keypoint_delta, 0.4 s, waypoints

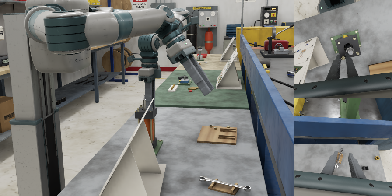R 180 229 1063, 54 82 -21, -36 0 -93, 38. L 5 369 1387, 0 100 0, 34 0 94, 18. Base. Camera 561, -1 23 97, 100 3 0

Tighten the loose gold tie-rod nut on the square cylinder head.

R500500500 L501500500464499496533499505 B500500500
